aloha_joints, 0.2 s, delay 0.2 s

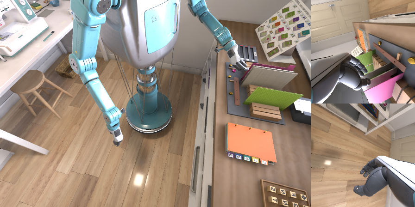R joints -23 18 7 80 2 -48 7, 145 -444 619, -51 -21 -84, 86 -24 -46, 40, tips 15 19 125, 21 74 125, 4 75 126. L joints 0 40 -22 106 -2 -22 -31, 504 303 889, 78 41 -47, -47 88 0, 17, tips 15 -31 124, 21 -63 125, 4 -63 125. Torso joints 380. Base. Camera 543 -504 1464, -37 41 -84, 74 67 0
[0.004, 0.703, -0.381, 1.848, -0.043, -0.385, -0.547, 0.18, 0.015, -0.031, 0.124, 0.021, -0.063, 0.125, 0.004, -0.063, 0.125, -0.395, 0.318, 0.122, 1.393, 0.030, -0.836, 0.118, 0.42, 0.015, 0.019, 0.125, 0.021, 0.074, 0.125, 0.004, 0.075, 0.126, 0.380, 0.000, 0.000, 0.000]

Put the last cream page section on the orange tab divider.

[0.099, 0.729, -0.430, 1.756, 0.013, -0.349, -0.549, 0.18, 0.015, -0.031, 0.124, 0.021, -0.063, 0.125, 0.004, -0.063, 0.125, -0.396, 0.318, 0.123, 1.393, 0.030, -0.835, 0.118, 0.42, 0.015, 0.019, 0.125, 0.021, 0.074, 0.126, 0.004, 0.075, 0.126, 0.380, 0.000, 0.000, 0.000]
